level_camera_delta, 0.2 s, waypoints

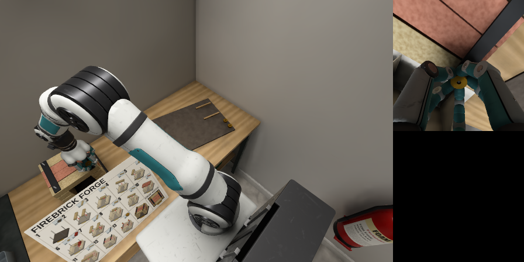R -485 722 367, 1 100 0, 90 0 44, 20, tips 0 -17 145, 13 -12 145, 15 10 146, -9 16 145, -18 0 145. Base. Camera 899, 0 79 61, 100 0 0

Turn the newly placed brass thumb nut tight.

R499498501501517501485t500512493i490522489m477494488r501479489l523487488 B500500500
